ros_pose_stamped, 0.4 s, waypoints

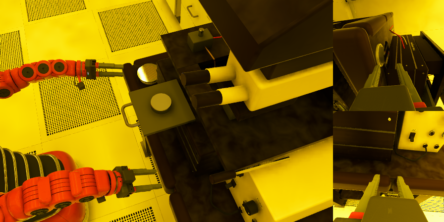R 602 -389 96, 82 0 -57, -1 -100 0, 38. L 620 110 52, 95 -26 -15, 15 -4 99, 36. Camera 522 -705 995, 19 51 -84, 94 -34 0
right_pose: {position: {x: 0.6018, y: -0.3894, z: 0.0962}, orientation: {x: 0.887, y: -0.003, z: 0.462, w: 0.001}}
right_gripper: {position: 0.0383}
left_pose: {position: {x: 0.6203, y: 0.1097, z: 0.0516}, orientation: {x: 0.602, y: 0.463, z: 0.396, w: 0.516}}
left_gripper: {position: 0.0360}

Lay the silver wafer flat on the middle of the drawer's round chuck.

right_pose: {position: {x: 0.6019, y: -0.3890, z: 0.0957}, orientation: {x: 0.887, y: -0.002, z: 0.462, w: 0.000}}
left_pose: {position: {x: 0.6858, y: 0.0920, z: 0.0429}, orientation: {x: 0.605, y: 0.464, z: 0.394, w: 0.514}}
